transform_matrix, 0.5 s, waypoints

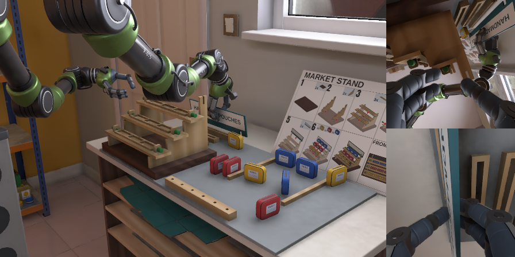R 784 9 945, 5 20 -98, -98 21 0, 0, tips 0 -8 143, 12 7 146, -12 7 146. L 620 300 1041, 4 -96 -28, 90 -9 42, 25, tips 0 22 146, 12 -20 147, -12 -20 147. Base. Camera -421 -873 1419, 73 60 -33, 63 -78 -3
right matrix: -0.206 -0.977 0.047 0.784 -0.957 0.211 0.201 0.009 -0.206 -0.003 -0.979 0.945; gripper: 0.000; thumb: 0.000 -0.008 0.143; index: 0.012 0.007 0.146; middle: -0.012 0.007 0.146
left matrix: 0.432 0.901 0.040 0.620 0.269 -0.087 -0.959 0.300 -0.861 0.425 -0.280 1.041; gripper: 0.025; thumb: 0.000 0.022 0.146; index: 0.012 -0.020 0.147; middle: -0.012 -0.020 0.147
base: 0.000 0.000 0.000

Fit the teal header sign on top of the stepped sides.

right matrix: -0.212 -0.977 -0.019 0.689 -0.958 0.204 0.202 0.044 -0.194 0.061 -0.979 1.101; thumb: 0.000 0.017 0.129; index: 0.012 -0.015 0.134; middle: -0.012 -0.016 0.134
left matrix: 0.431 0.901 0.040 0.620 0.270 -0.087 -0.959 0.300 -0.861 0.424 -0.280 1.041
